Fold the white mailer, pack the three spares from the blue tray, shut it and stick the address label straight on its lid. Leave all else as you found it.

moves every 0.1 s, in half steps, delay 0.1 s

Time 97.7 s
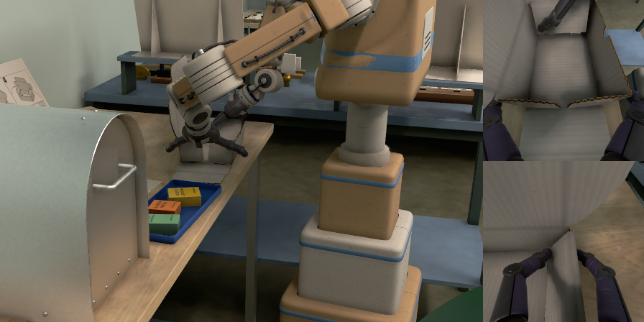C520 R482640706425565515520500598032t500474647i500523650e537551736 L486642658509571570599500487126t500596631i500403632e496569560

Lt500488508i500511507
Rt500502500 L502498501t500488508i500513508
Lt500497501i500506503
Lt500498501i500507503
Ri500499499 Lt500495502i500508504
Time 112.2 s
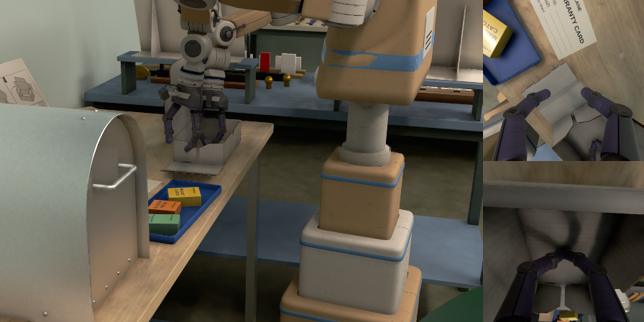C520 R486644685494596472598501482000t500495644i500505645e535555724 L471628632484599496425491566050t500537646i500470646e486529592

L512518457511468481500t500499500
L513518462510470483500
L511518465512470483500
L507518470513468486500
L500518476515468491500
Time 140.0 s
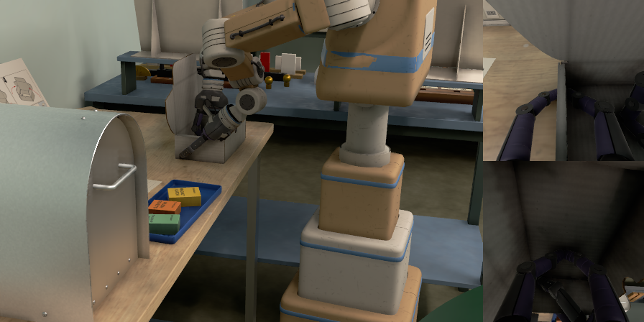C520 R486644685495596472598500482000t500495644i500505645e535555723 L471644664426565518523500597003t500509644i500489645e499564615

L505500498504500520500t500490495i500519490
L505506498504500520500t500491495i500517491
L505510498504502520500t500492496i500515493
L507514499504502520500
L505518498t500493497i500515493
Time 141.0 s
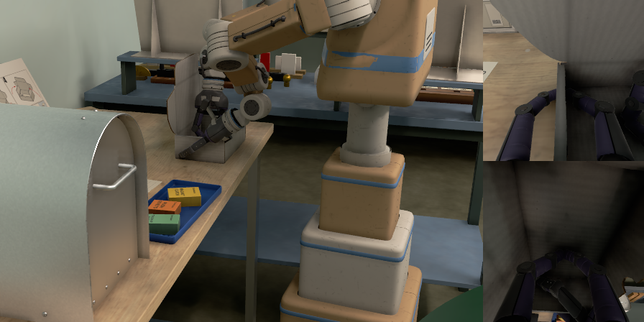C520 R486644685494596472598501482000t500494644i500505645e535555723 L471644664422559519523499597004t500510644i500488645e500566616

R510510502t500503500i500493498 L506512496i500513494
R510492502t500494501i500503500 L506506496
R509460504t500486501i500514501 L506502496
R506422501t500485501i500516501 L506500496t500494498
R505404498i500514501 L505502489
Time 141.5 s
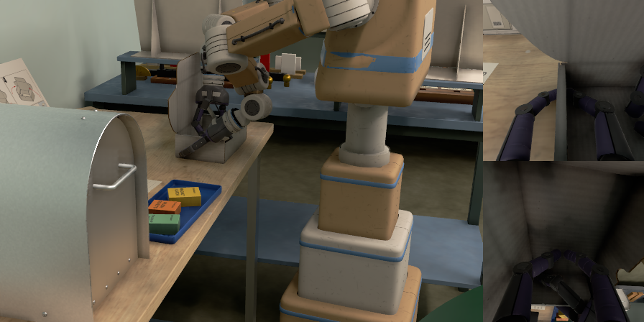C520 R487639685495596473598500482010t500485646i500511646e535553726 L471643664421558520524499597005t500510644i500489645e501567615

R503404499t500495500 L501504478
R517418512503502499500e502446529 L496506461
R543440530505506498500e514452557 L488508438
R560456542508510497500e522456564 L485508421t500492497i500513495e478506442
R565458546509510495500e524450559 L482504413e473498438
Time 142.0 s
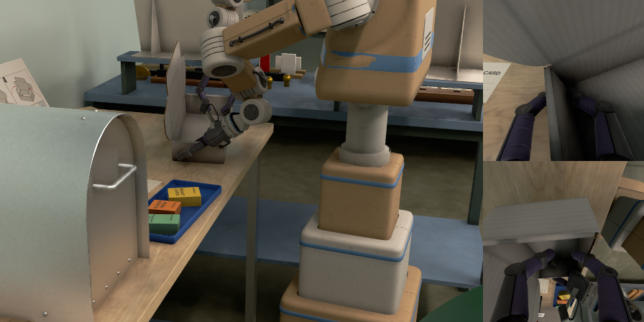C520 R492618690494597476598501479026t500477646i500520646e536539737 L470643655419556521524499597005t500511645i500489645e498568610

R567460545509510495500e527448552 L482504413e477484454
R564460544509510495500e529446544 L482504426
R565460546509510495500e530452540 L490498449
R564460548509510495500e534448537 L496498470
R546470534506508496500e525460522 L500498485
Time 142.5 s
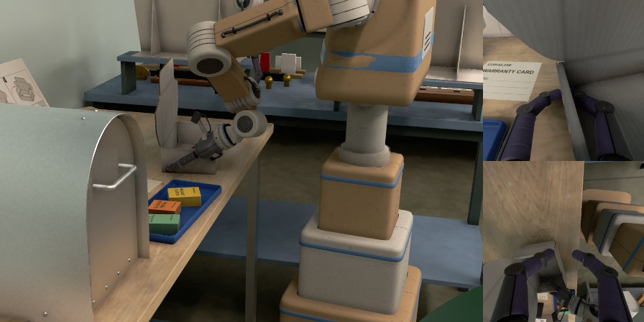C520 R509607703494599485595501469028t500477646i500522647e544525752 L465644637418553521524499597005t500512645i500491645e492564597

R522486514
hold
hold
hold
hold
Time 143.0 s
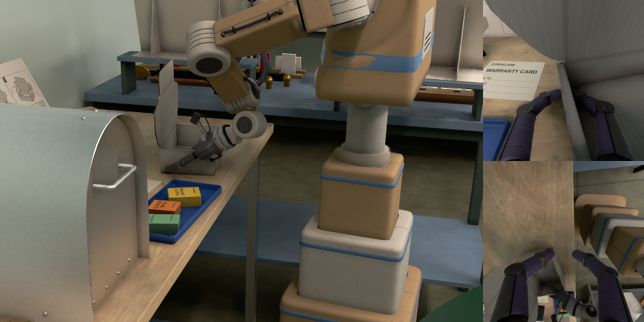C520 R514605706495599487594500466028t500477646i500522647e548520756 L465644636418553520524499597005t500512645i500491645e491563596

hold
R502498496
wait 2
L503498499t500492496
L503498499500500500500t500496498i500506498
L503496499499500497500t500501500i500499500
L503494499500500496500t500502500i500498500
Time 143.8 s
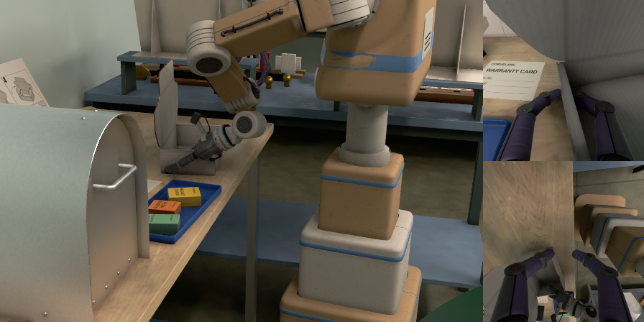C520 R514605706495599487594500466028t500477646i500522647e548520755 L465644636418554520523499597005t500512645i500491645e491563596

L502492501499500493500t500504500i500495500
L502488501498500490500t500511500i500487501
L504480500497500488500t500524500i500474501
L516462498497496483500i500476501e490486478
L529440500495494476500t500514500e490452513
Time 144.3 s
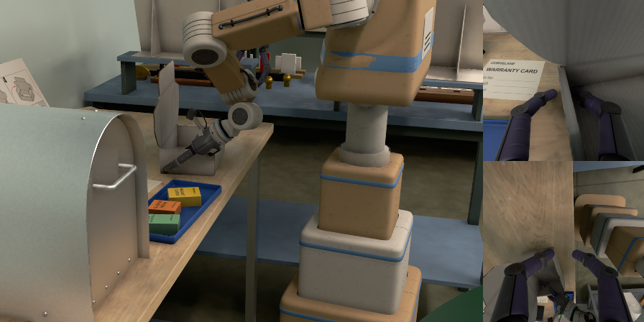C520 R513605706495599487594500466028t500477646i500522647e548520755 L465642635423561519523499597030t500525646i500478646e489558596

L539422491492488464500e486390537
L548414482490476454500e487358525
L543436458495450458500e502372525
L529466434500426470500e514398528
L515484428503414477500e512428512
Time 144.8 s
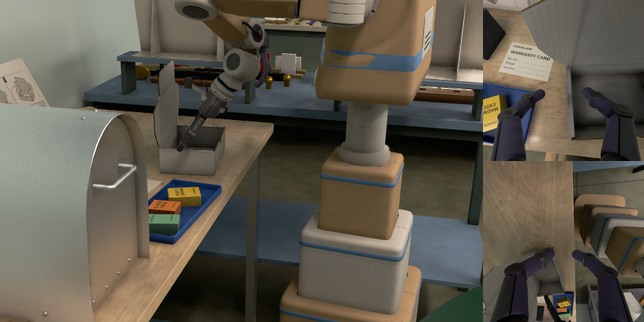C520 R514605706495599487594500466028t500477646i500522647e548519755 L475625630444583503502498600060t500539646i500462646e487532600

L508488427507408479500e502456477
L502488433511410481500
L496494430513410482500
L492496429514410484500
L490498430516412488500
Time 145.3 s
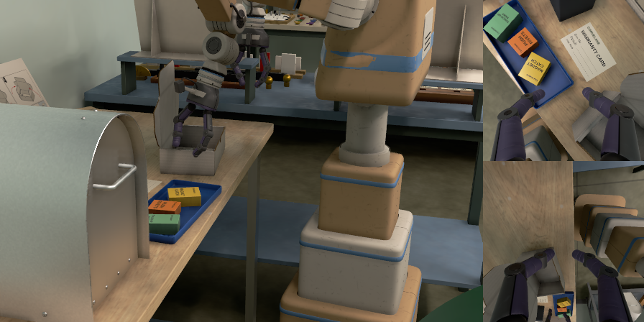C520 R513605706495599487594500466028t500477646i500522647e548520755 L477622610472593475428496569061t500539646i500462646e487522591

R503498499 L486498428519412491500
L486498428520412496500
L485500425519412497500e516510400
L487500426520414500500e525518400
L489500427518414504500
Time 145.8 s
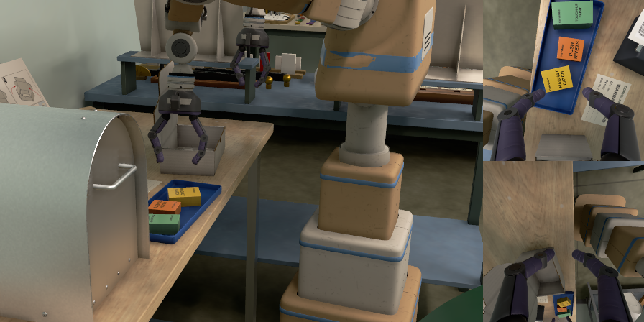C520 R513605706495599487594500466028t500477646i500522647e548520755 L474623591499598481400498492061t500539646i500462646e488524563

L490500425517412506500
L489500427517412510500
L491500428514412513500
L492500431511416514500
L492500431509416515500
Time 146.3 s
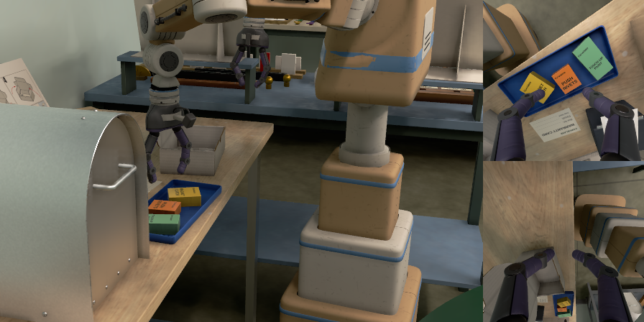C520 R513605706495599487594500466028t500477646i500522647e548520755 L470624571500600499440500420061t500539646i500462646e501530535

L489502421506420516500
L489502423502434514500
L495500452500462509500
L500496485500486504500
hold
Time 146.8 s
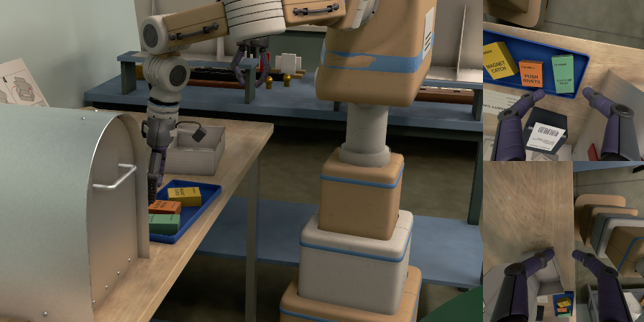C520 R513605705495599487594500466028t500477646i500522647e548520755 L467625552488599502499501400061t500539646i500462646e515535522

hold
hold
hold
hold
L503496503
hold
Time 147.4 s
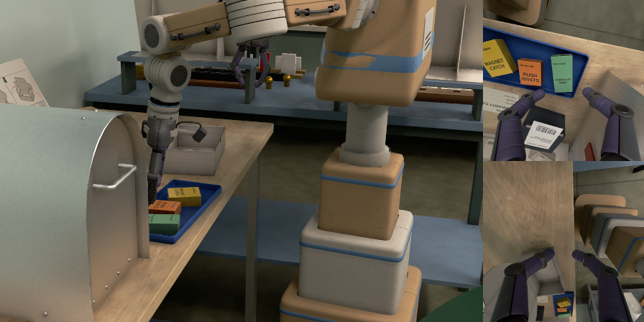C520 R513605706495599487594500466028t500477646i500522647e548520755 L467625552487599501500501400061t500539646i500462646e515535521

hold
hold
L503538503497500497500t500497500i500504500
L504576506t500493499i500510499
L503572503497500497500t500497500i500504500
L504546500t500501500i500498500
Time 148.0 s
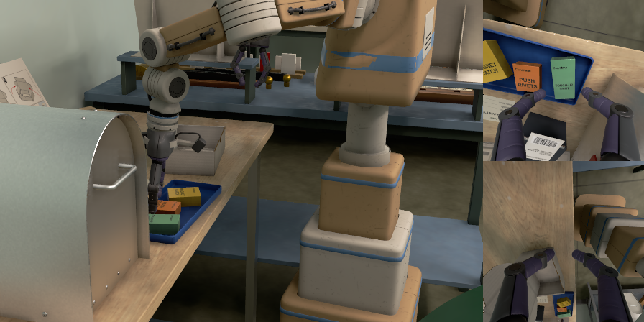C520 R513605706495599487594500466028t500477646i500522647e548520755 L467633553489599500500500400055t500536646i500465646e512537524

L504532500i500495501
L504520500
L504510500
hold
Li500499500
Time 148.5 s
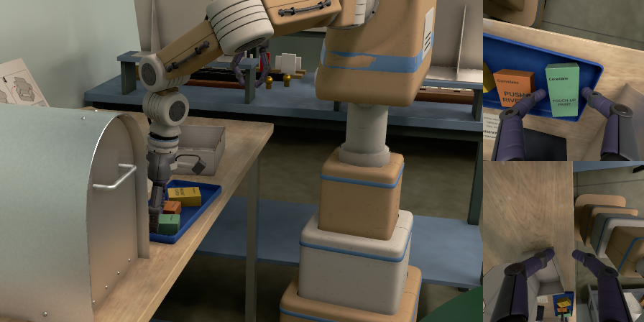C520 R513605706495599487594500466028t500477646i500522647e548520755 L467642553490599500500500400057t500537646i500464647e509539527

hold
Lt500494500i500506500
Lt500488500i500512500
Lt500488500i500512500
Lt500498500i500503500
Lt500495498i500510497
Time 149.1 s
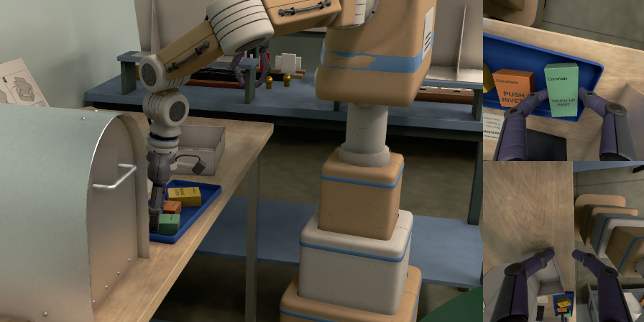C520 R513605706495599487594500466028t500477646i500522647e548520755 L467642553490599500500500400041t500529646i500471647e509539527

Lt500489496i500519494
Lt500484495i500523492
Lt500485496
Lt500484496i500522493
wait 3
L501494503
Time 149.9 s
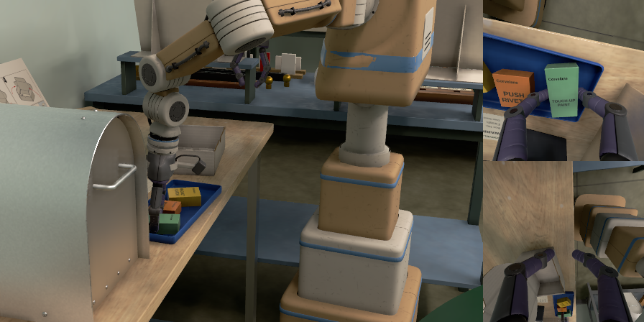C520 R513605706495599487594500466028t500477646i500522647e548520755 L467642553490599500500500400039t500528646i500472646e509539527

L501488503
L503474503
L505430513
L510392531
L519412574500502500500
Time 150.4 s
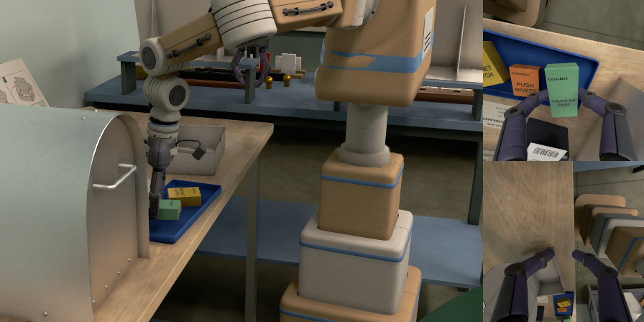C520 R513605706495599487594500466028t500477646i500522647e548520755 L467632555489599500500500400039t500528646i500472646e511537525

L527452617500504500500
L530478638499504497500
L531488641499504497500e422480597
L531490641501504498500
L533490642502504501500
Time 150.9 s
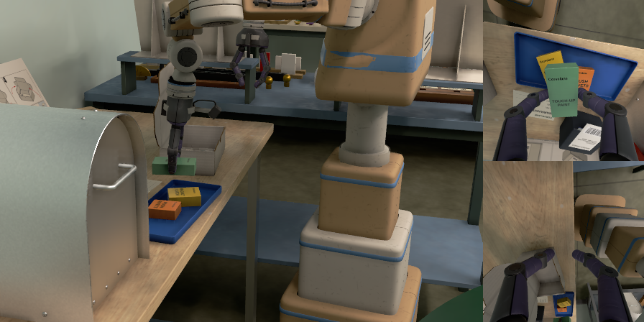C520 R513605706495599487594500466028t500477646i500522647e548520755 L474622587489599499497499400039t500528646i500472646e498532539

L532492639502504501500e448482630
L527494641501504498500e460476644
L519496640501504498500
L514498644
L510498640502504501500
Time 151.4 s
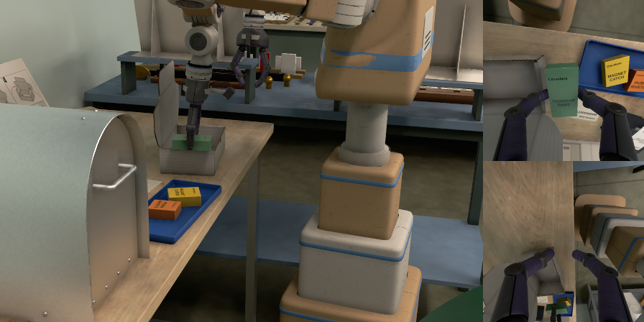C520 R513605706495599487594500466028t500477646i500522647e548520755 L480622626490600500494499400039t500528646i500472646e485528575

L507500641
L505500645
L505500631502502501500
L503498582
L501498527
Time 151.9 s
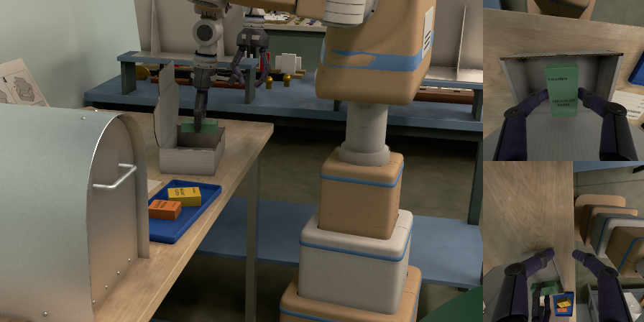C520 R513605706495599487594500466028t500477646i500522647e548520755 L481622663491600500492499400039t500528646i500472646e492531612

hold
hold
hold
hold
L500496496e500494500
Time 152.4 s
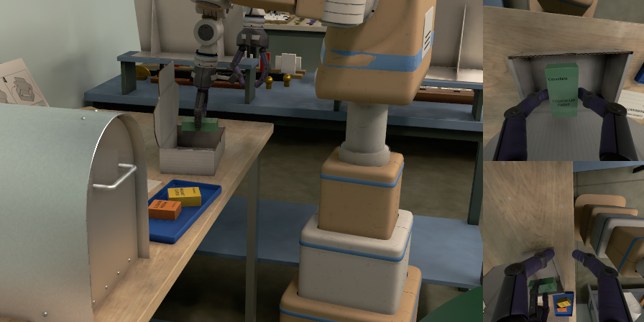C520 R513605706495599487594500466028t500477646i500522647e548520755 L481622664490599501491500400039t500528646i500472646e493532615

L501498494
L501498494
hold
hold
hold
L490516498
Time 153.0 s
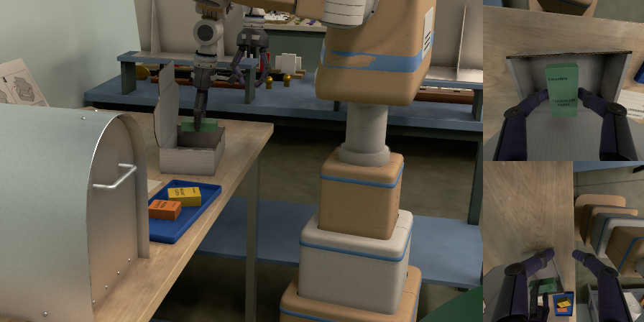C520 R513605706495599487594500466028t500477646i500522647e548520755 L481623664490599501491500400039t500528646i500472646e493531614

L481536498
L486548498
L495552498
L499552497
L501546498501500503500
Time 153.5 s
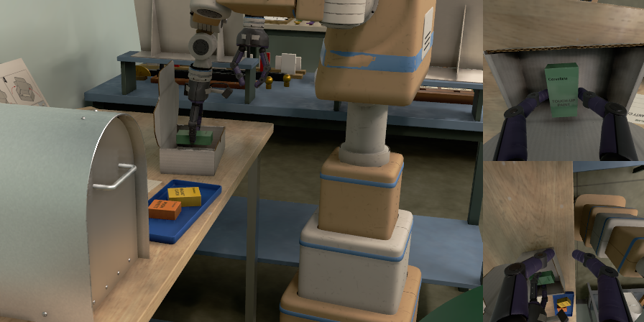C520 R513605706495599487594500466028t500477646i500522647e548520755 L478633664490600501491500400039t500528646i500472646e494538616

L503526497
L503508497
L501508498
L501514498
L503510497
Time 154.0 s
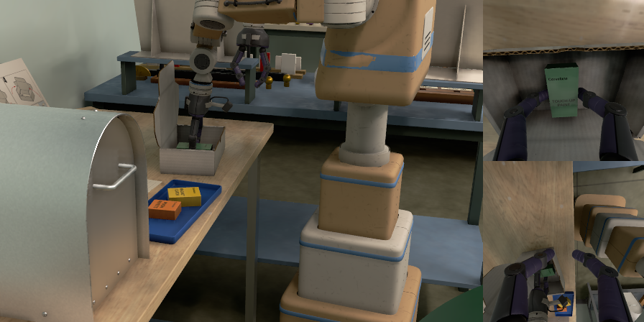C520 R513605706495599487594500466028t500477646i500522647e548520755 L477641664489599501491500400039t500528646i500472646e495544617

hold
hold
hold
L501498498t500492498i500511498
Lt500501500i500501500
Lt500502500i500498500
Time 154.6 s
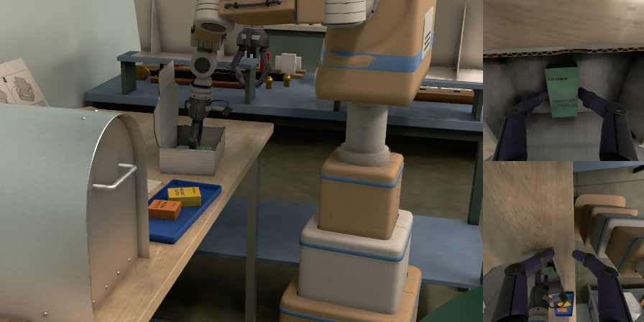C520 R513605706495599487594500466028t500477646i500522647e548520755 L477642664489599501491500400039t500528646i500472646e495545618

Lt500504500i500496500
Lt500510500i500490500
L503492497t500514500i500486500
L503486497t500510500i500490500
L502476496
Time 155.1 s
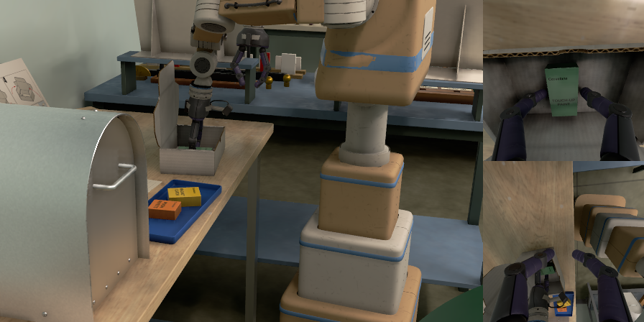C520 R513605706495599487594500466028t500477646i500522647e548520755 L478642664489599501491500400059t500538646i500463647e495545618

L502454496
L503434497e493454497
L508426497
L511428490
L512446444
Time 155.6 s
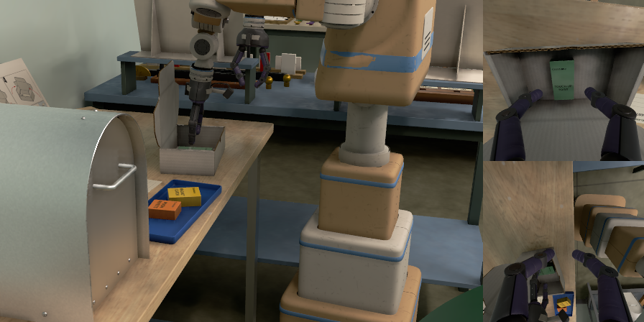C520 R513605706495599487594500466028t500477646i500522647e548520755 L478629664489599501491500400068t500543646i500458647e493535615

L511464397498504499500e465462406
L505482375499524502500e468464385
L503494370500546504500
L502498374502564505500
L499500375502576505500
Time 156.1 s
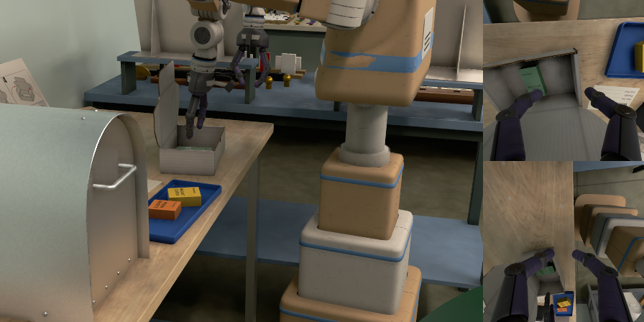C520 R513605706495599487594500466028t500477646i500522647e548520755 L480621639487599504474500404068t500543646i500458647e486526590

L495500375503582508500
L490500380506580507500
L484502379506582505500
L477504380508582506500
L472504382509582504500
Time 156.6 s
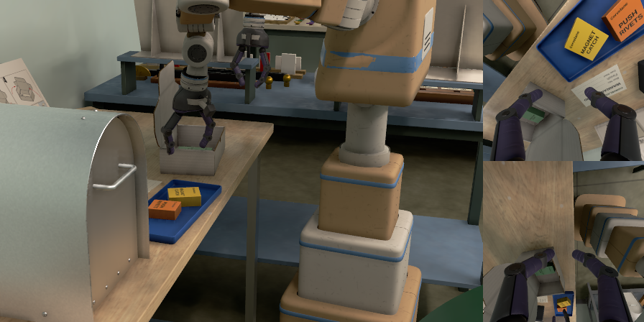C520 R513605706495599487594500466028t500477646i500522647e548520755 L477621606489598519415500447068t500543646i500458647e494528546

L470504381507582503500
L470504381508572501500
L471504388506560501500e518518480
L484502434504534502500e504516495
L496498479
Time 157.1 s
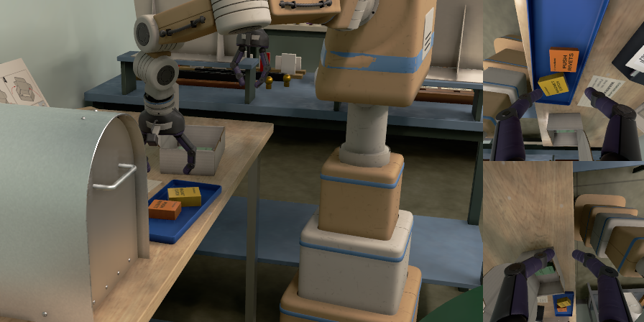C520 R513605706495599487594500466028t500477646i500522647e548520756 L469623574504595531401500513068t500543646i500458647e509533527

hold
L503496503497500501500
L504506502
L504544502
L505580504497500501500
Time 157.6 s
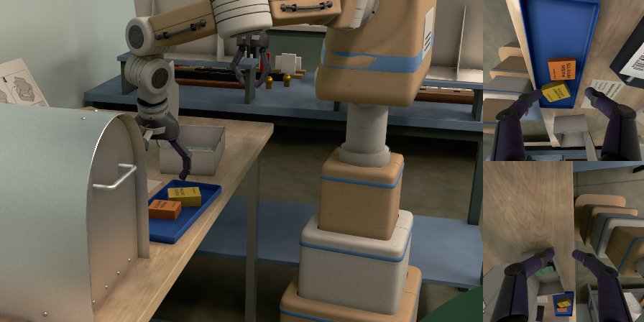C520 R513605706495599487594500466028t500477646i500522647e548520755 L469624571505595531402500518068t500543646i500458647e509534526

L505576504
L503552503
L504530502
L504520502
L502510501
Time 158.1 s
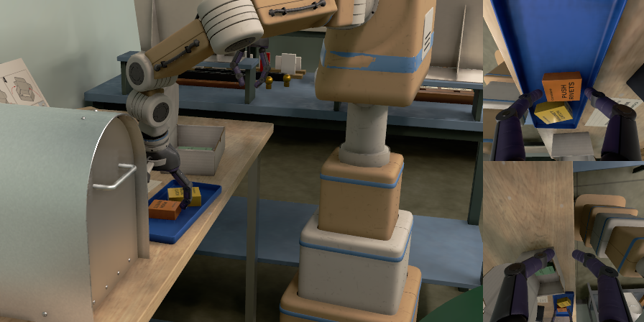C520 R513605706495599487594500466028t500477646i500522647e548520755 L469641571506595530402500518068t500543646i500458647e505540531

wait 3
Lt500501500
hold
L503496503
L505494504
hold
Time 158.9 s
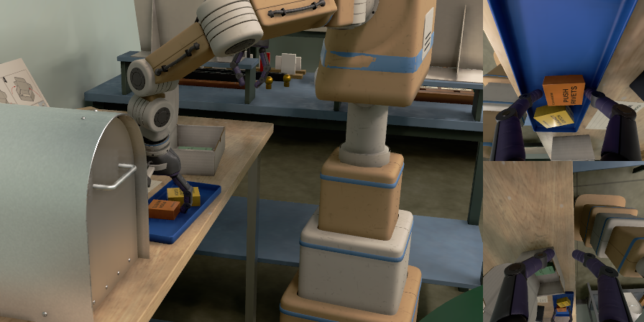C520 R513605706495599487594500466028t500477646i500522647e548520755 L469643572505595530402500518068t500543646i500458647e505541531

hold
L502498501
Lt500495500i500505500
L501498498
L501498498501500498500t500495500i500505500
Lt500495500i500505500
Lt500495500i500505500
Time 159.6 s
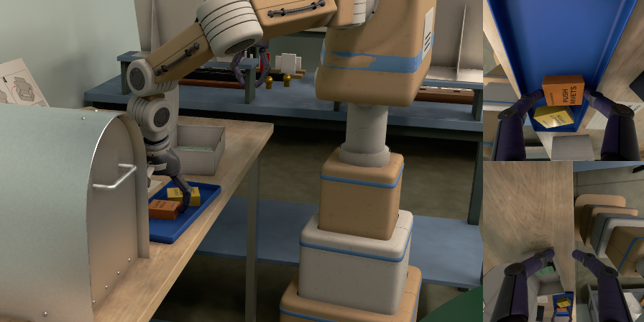C520 R513605706495599487594500466028t500477646i500522647e548520755 L468643572506595530402500518060t500539646i500462647e504541531

Lt500498500i500504500
Lt500493499i500512498
Lt500487497i500521495
L502494501t500484496i500524494
L502488501t500482496i500524494
L504474502
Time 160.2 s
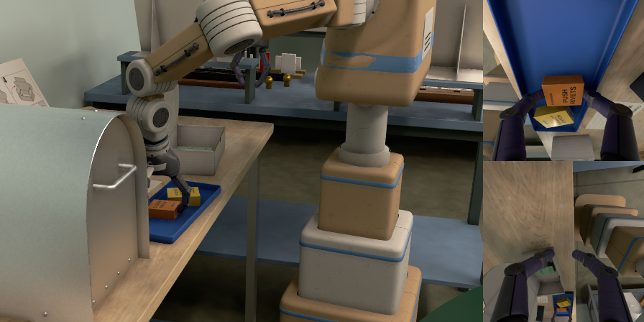C520 R513605706495599487594500466028t500477646i500522647e548520755 L468642571506595530402501518054t500536646i500465646e504541531

L506432511
L509396528t500484497
L518408567500498500500e497464503
L529444607e472476529
L535472627501498498500e457490551
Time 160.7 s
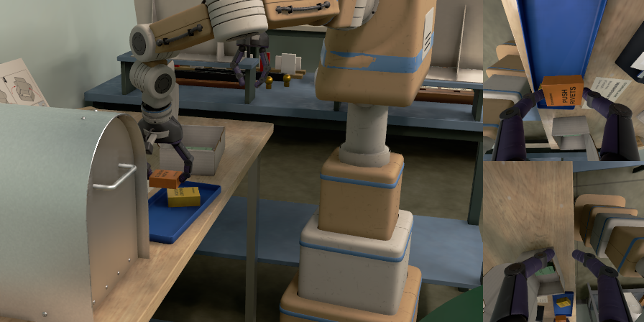C520 R513605706495599487594500466028t500477646i500522647e548520756 L470625579505595530401500517054t500535646i500465646e507534529

L536484634501496498500e447492564
L534490631500496500500
L529492631502496501500
L522494632
L517496634503496499500
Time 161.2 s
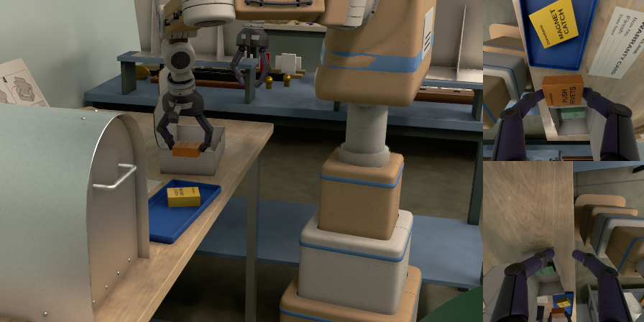C520 R513605706495599487594500466028t500477646i500522647e548520755 L478622614504595530401500513054t500535646i500465646e493533547

L512498635500496500500e463502626
L510498636500496500500e473502630
L509498637502496501500e485504631
L508498635
L506500634501498503500
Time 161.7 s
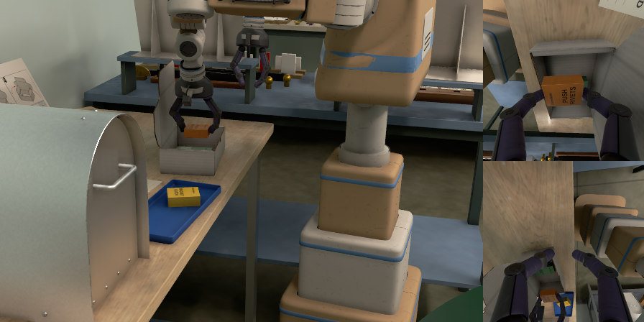C520 R513605706495599487594500466028t500477646i500522647e548520755 L481622651504595530401501510054t500535646i500465646e485533580

L506500623
L504498574
L502496525
hold
hold
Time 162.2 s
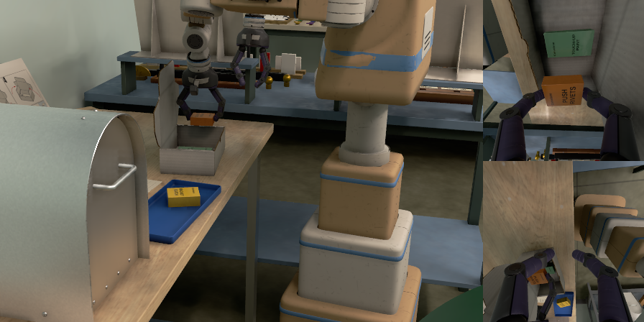C520 R514605706495599487594500466028t500477646i500522647e548520755 L482622677503595530400501509054t500535646i500465646e489535605

hold
hold
L500498496
hold
L500498496
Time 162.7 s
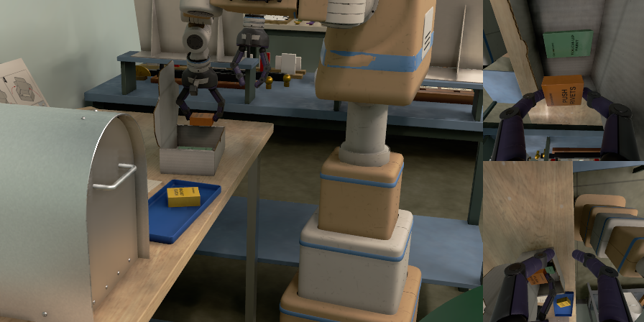C520 R513605706495599487594500466028t500477646i500522647e548520755 L482622676503595531400500509054t500535646i500465646e488536605

L502498496
hold
hold
L496518498
L490540498
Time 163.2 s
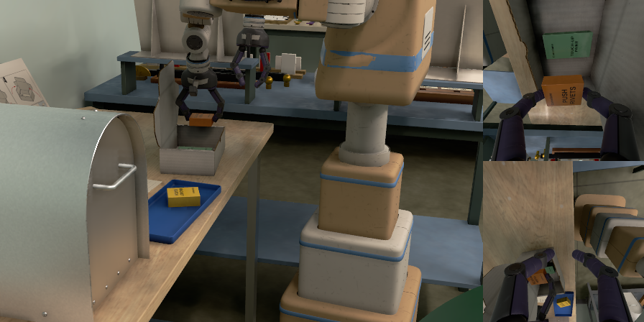C520 R513605706495599487594500466028t500477646i500522647e548520755 L481623676503595531400500509054t500535646i500465646e488536604

L493550497
L496554498
L501554498
L502548496
L501534492
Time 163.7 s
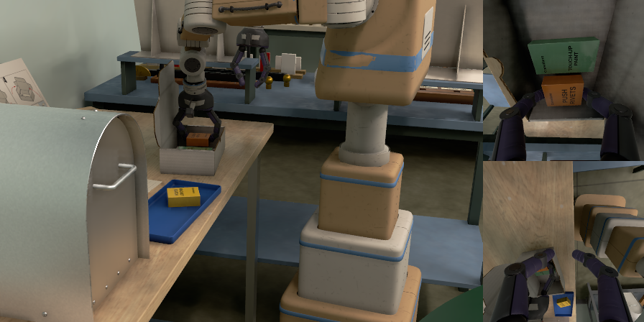C520 R513605706495599487594500466028t500477646i500522647e548520755 L479638676503595530400501509054t500535646i500465646e490545607

L503522488
L501512492
L502504496
hold
hold
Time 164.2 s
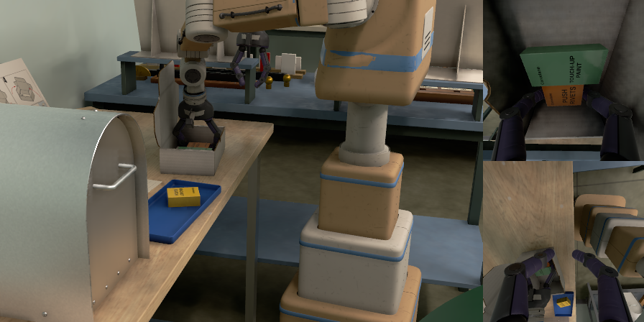C520 R513605706495599487594500466028t500477646i500522647e548520755 L479643675503595531400500509054t500535646i500465646e490549607

hold
hold
L503496497
L505496498
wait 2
Lt500488498i500518497
Lt500496499i500506499
L501498498t500501500i500499500
Lt500503500i500497500
Lt500505500i500495500
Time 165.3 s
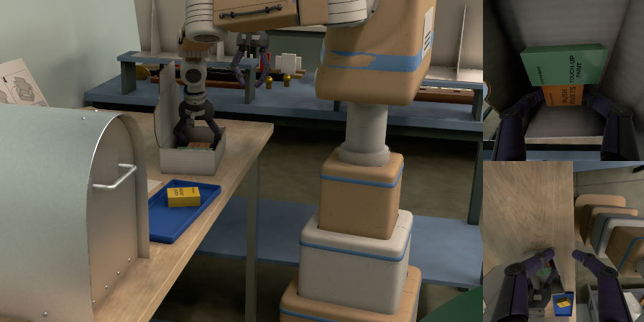C520 R513605706495599487594500466028t500477646i500522647e548520755 L480643675503595531400500509056t500536646i500464646e490549607

Lt500506500i500494500
Lt500506500i500494500
Lt500506500i500494500
Li500494500
Lt500504500
